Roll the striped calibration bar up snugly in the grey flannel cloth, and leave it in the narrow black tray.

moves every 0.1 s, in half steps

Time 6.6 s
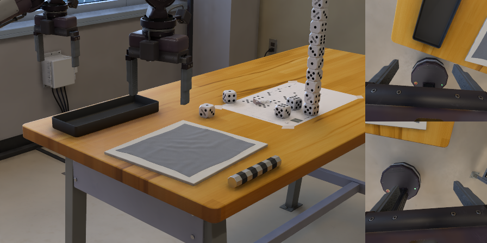C520 R488595543500600500588500453110e489502473 L414606655500600500588500453110e363575588

R496498498 L496498498
B502498499
B509494495
B517489491
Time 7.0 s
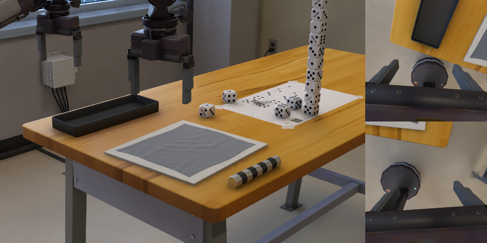C520 R490594543500600500588500452110e491502474 L417605656500600500588500452110e365575589

B525484486
B532479483
B538474480
B542471477
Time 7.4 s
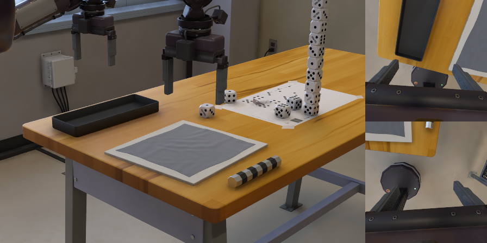C520 R509595545500600500585500447110e503501475 L442606662500600500585500447110e384575597

B545470475
B545470475
B544470476
B543471477
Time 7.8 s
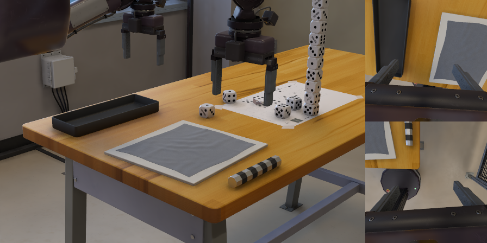C520 R533595545500600500580500441110e522502475 L475606666499600500581500441110e412575606

B539474478
B534477481
R494496496 B528481485
B521486489
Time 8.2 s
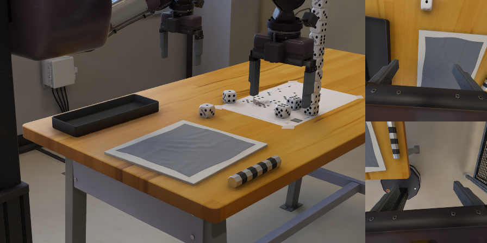C520 R550595543500600500577500436110e536502474 L499606668499600500577501437110e434575611

B512492493
hold
hold
hold
